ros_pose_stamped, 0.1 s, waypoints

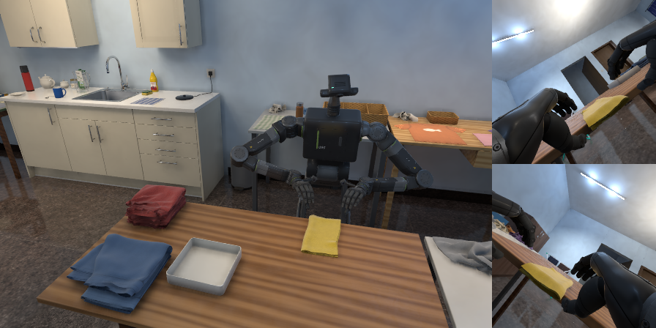R 449 -73 40, 76 32 -56, 52 21 83, 50, tips 15 14 124, 21 79 126, 4 80 125, -12 80 122, -27 82 109. L 444 88 33, 77 -31 -56, -52 21 -83, 50, tips 15 -14 124, 21 -79 125, 4 -80 125, -12 -80 122, -28 -82 109. Base. Camera 1762 -29 843, -88 -23 -42, -24 97 -2
right_pose: {position: {x: 0.4493, y: -0.0734, z: 0.0403}, orientation: {x: 0.492, y: 0.734, z: 0.391, w: 0.258}}
right_gripper: {position: 0.0503}
right_thumb: {thumb_x: 0.0150, thumb_y: 0.0141, thumb_z: 0.1241}
right_index: {index_x: 0.0206, index_y: 0.0792, index_z: 0.1256}
right_middle: {middle_x: 0.0038, middle_y: 0.0797, middle_z: 0.1252}
right_ring: {ring_x: -0.0121, ring_y: 0.0800, ring_z: 0.1217}
right_little: {little_x: -0.0274, little_y: 0.0822, little_z: 0.1094}
left_pose: {position: {x: 0.4438, y: 0.0882, z: 0.0332}, orientation: {x: -0.496, y: 0.731, z: -0.388, w: 0.261}}
left_gripper: {position: 0.0502}
left_thumb: {thumb_x: 0.0150, thumb_y: -0.0143, thumb_z: 0.1245}
left_index: {index_x: 0.0210, index_y: -0.0794, index_z: 0.1254}
left_middle: {middle_x: 0.0041, middle_y: -0.0797, middle_z: 0.1251}
left_ring: {ring_x: -0.0123, ring_y: -0.0801, ring_z: 0.1218}
left_little: {little_x: -0.0277, little_y: -0.0824, little_z: 0.1089}
base: {forward: 0.0000, left: 0.0000, turn_left: 0.000}

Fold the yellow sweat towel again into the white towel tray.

right_pose: {position: {x: 0.4707, y: -0.0571, z: 0.0059}, orientation: {x: 0.477, y: 0.710, z: 0.430, w: 0.289}}
right_gripper: {position: 0.0554}
right_thumb: {thumb_x: 0.0149, thumb_y: 0.0114, thumb_z: 0.1241}
right_index: {index_x: 0.0206, index_y: 0.0816, index_z: 0.1256}
right_middle: {middle_x: 0.0038, middle_y: 0.0819, middle_z: 0.1252}
right_ring: {ring_x: -0.0121, ring_y: 0.0825, ring_z: 0.1217}
right_little: {little_x: -0.0274, little_y: 0.0832, little_z: 0.1094}
left_pose: {position: {x: 0.4682, y: 0.0586, z: 0.0055}, orientation: {x: -0.481, y: 0.707, z: -0.431, w: 0.288}}
left_gripper: {position: 0.0561}
left_thumb: {thumb_x: 0.0149, thumb_y: -0.0110, thumb_z: 0.1244}
left_index: {index_x: 0.0210, index_y: -0.0818, index_z: 0.1254}
left_middle: {middle_x: 0.0041, middle_y: -0.0826, middle_z: 0.1251}
left_ring: {ring_x: -0.0123, ring_y: -0.0826, ring_z: 0.1218}
left_little: {little_x: -0.0277, little_y: -0.0830, little_z: 0.1089}
base: {forward: -0.0009, left: 0.0007, turn_left: 0.000}
